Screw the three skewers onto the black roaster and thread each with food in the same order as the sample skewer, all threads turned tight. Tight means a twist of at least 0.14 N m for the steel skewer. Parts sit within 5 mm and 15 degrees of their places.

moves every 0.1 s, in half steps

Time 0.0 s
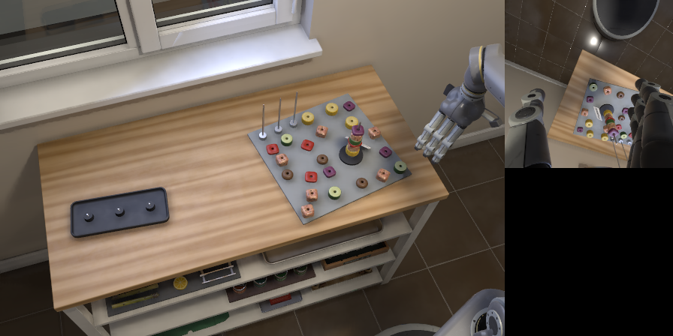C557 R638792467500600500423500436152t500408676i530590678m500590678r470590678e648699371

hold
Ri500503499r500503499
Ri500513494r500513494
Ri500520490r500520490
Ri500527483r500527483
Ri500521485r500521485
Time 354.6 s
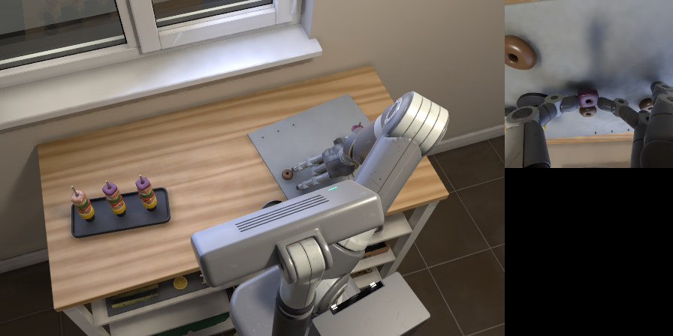C557 R561852474482593532406493467029t500471657i530611668m500524660r470607670e579700404

R495468496t500503499i500493504m500495498r500496502
R476474506i500496502m500496499r500498501
R453480514t500502499i500499500r500501500
R426478521i500502499r500502499
R404476525i500503498m500496498r500503499
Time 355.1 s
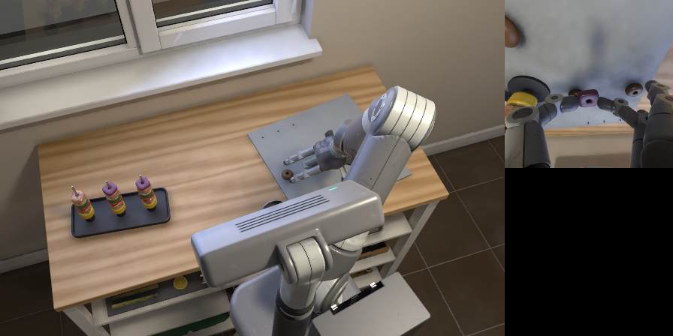C557 R551843476482593532406493467029t500472657i530605671m500524661r470605671e570694403

R391472526t500503499i500501499m500495497r500501499
R384472522i500498501m500494497r500498501
R379472516t500504499i500494503m500493497r500496502e411482506
R376470513i500493504m500492497r500493504e416486502
R375470509t500505498i500493504m500492496r500493504e420488496
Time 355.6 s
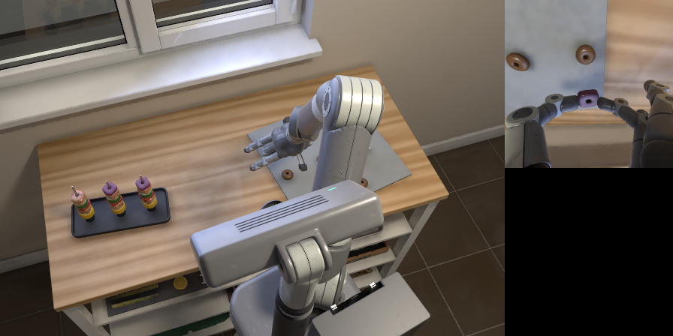C557 R519836482482593532406493467029t500472658i530601673m500524660r470602673e545689407

R374470504i500495503r500494503e423490493
R376472497i500496502e428492490
R381474494r500497501e429494486
R382474490e426496482
R381474486
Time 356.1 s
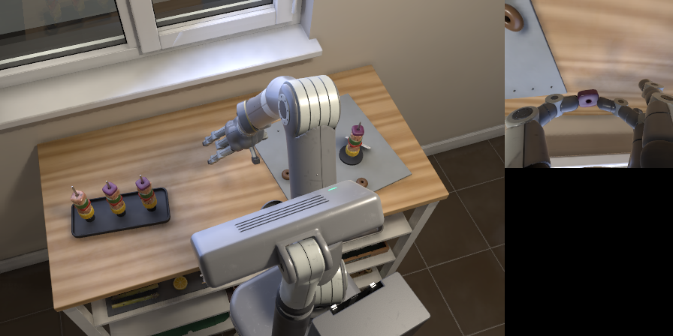C557 R485828482482593532406493467028t500472657i530595676m500524660r470595676e524687404

R379472481
R378472476
R379472471500502500500
R379472466500504500500
R378474460500508500500
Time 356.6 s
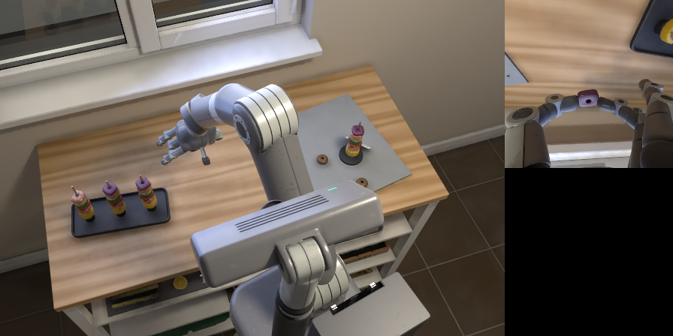C557 R451820475482593532405493469028t500472657i530595676m500524660r470595676e504687395

R381474457500510500500
R382472453500514500500
R385472449500516500500
R387476444502516499500
R388476440502518499500
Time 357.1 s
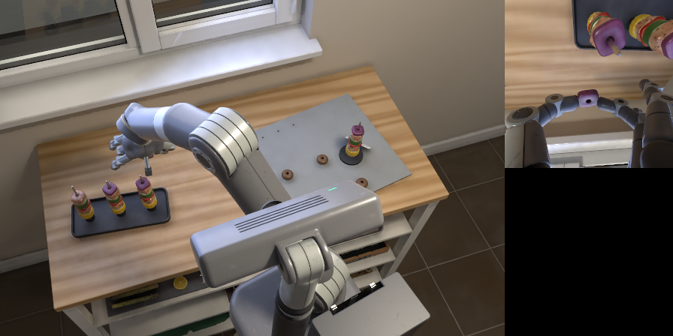C557 R421813464487593534402493480028t500472657i530595676m500524660r470595676e485691383

R389476436500518500500
R394476433500518500500
R397476430502518501500
R398476426502516501500
R410480429500512500500
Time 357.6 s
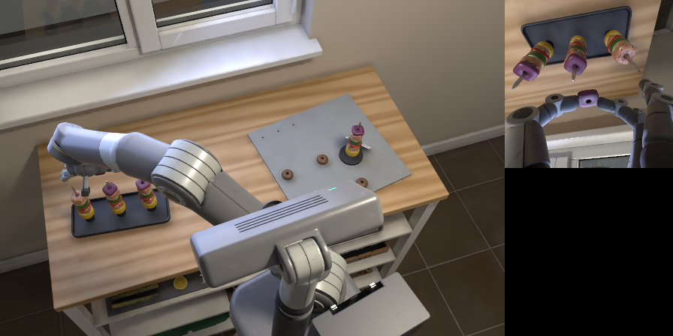C557 R388806443494593536400494500028t500472657i530595676m500524660r470595676e469699372

R426484438500510500500
R444490453499508502500
R461494468
R478496483
R493498496500500500500t500504499i500499500m500494497r500499500
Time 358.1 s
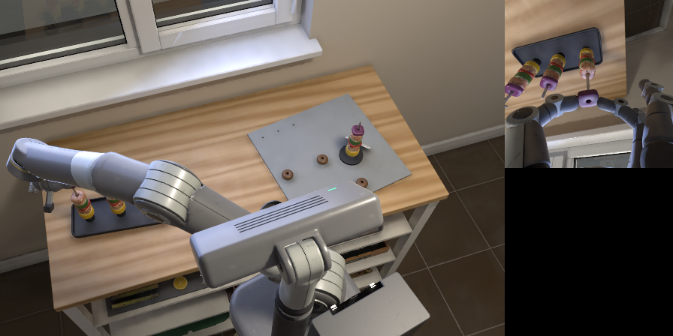C557 R374803432496593536400493506028t500472657i530595676m500524660r470595676e461706368

Rt500502499i500502499m500496498r500502499
Ri500506497r500507497
R500500500i500509496r500509496
R501510498i500508496r500508496
R501522498i500506497r500505497
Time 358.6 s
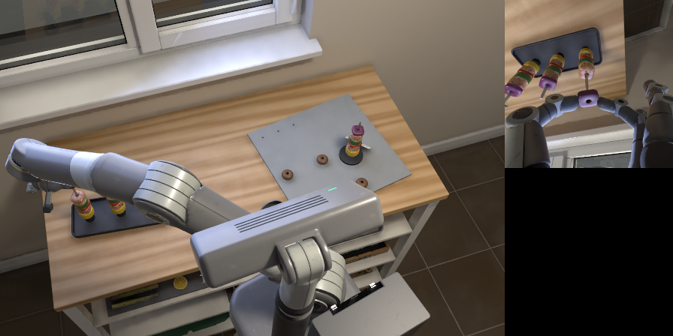C557 R373804432496593536400493506029t500472657i530603673m500524660r470603673e461707368

R501530498
R501532498i500502498r500503498
R500536500
R500540500i500501499m500496498
R500540500t500501500i500501500m500498500r500499500
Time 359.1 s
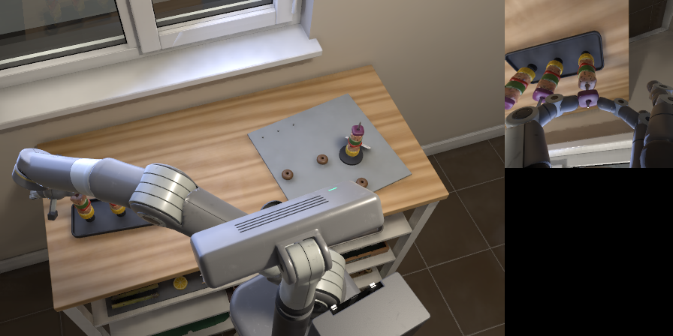C557 R373814432496593536400493506029t500472657i530606670m500524660r470607670e458710368

R500536500t500499500i500500501m500501500r500499501e489514495
R500522500t500498500i500499501m500502500
Rt500497500m500503500
Rt500495500m500505500
R502500501t500492502i500507496m500509500r500507496
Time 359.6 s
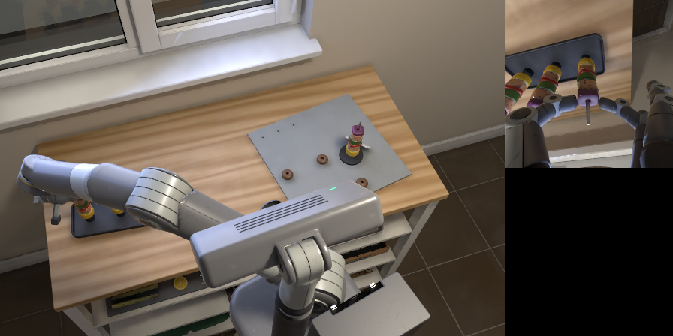C557 R373819432496593536400493506035t500469657i530606671m500527661r470606671e457712367

Rt500494500i500513491r500512491
R501498498t500497500i500513490r500513490
R499486489i500510492r500511491
R498474477i500507494
R499464466r500504497
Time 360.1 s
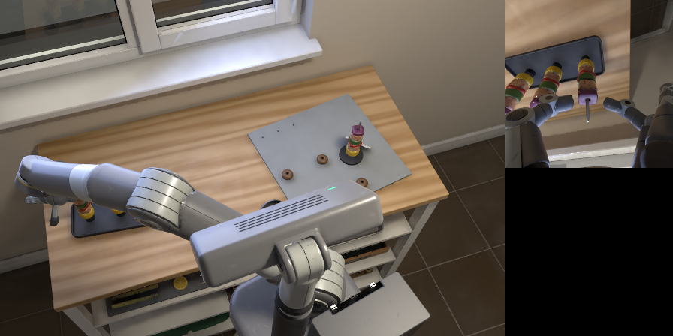C557 R373817430496593536400493506047t500463658i530621660m500534661r470621660e457710366

R502458461i500503498r500502498
R509456446r500501499
R515450431498500499500r500501499
R523442417492500498500
R527438410484502498500
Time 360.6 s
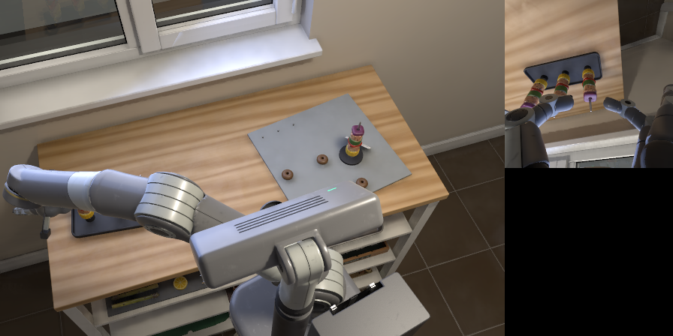C557 R375805415495593535400493506048t500463658i530625657m500534661r470624657e465700358

R527442416466504495500
R524450430450502492500
R516462450456502494500
R510474465471502494500
R504486478485500496500
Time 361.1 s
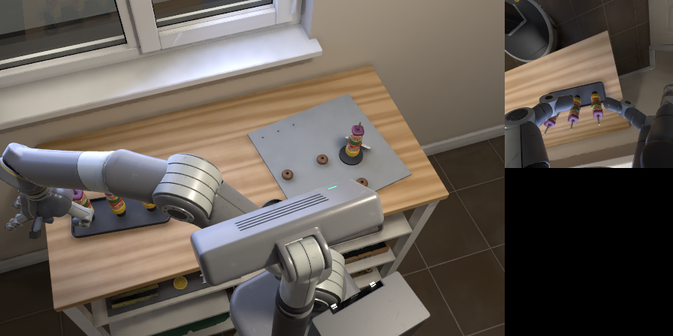C557 R381791394499600503400499509048t500463658i530625657m500534661r470625657e472694363

hold
hold
hold
hold
hold
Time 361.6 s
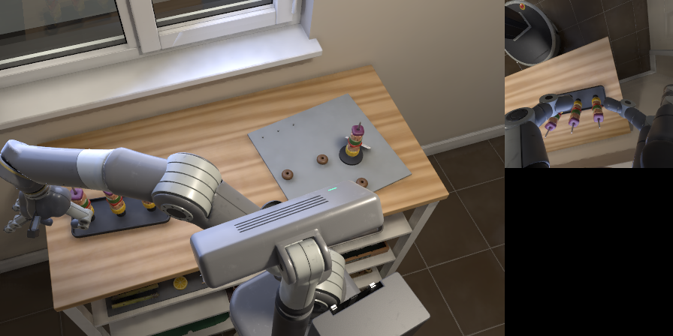C557 R381790393500600500400500508048t500463658i530625657m500534661r470625657e472694364

hold
hold
hold
hold
hold
